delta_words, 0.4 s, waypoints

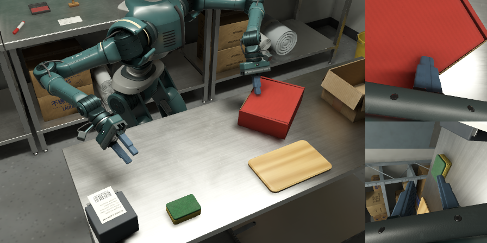R -156 831 805, 65 41 -63, -49 87 6, 36. L 303 905 1237, 15 85 -50, -95 -1 -31, 0. Base. Camera 994, 0 65 76, 100 0 0

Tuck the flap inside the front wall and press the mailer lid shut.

R left 105 down 7 near 36 tipaway 10 cw 17 tipright 8 L left 1 down 4 tipaway 0 open 1 B500500500
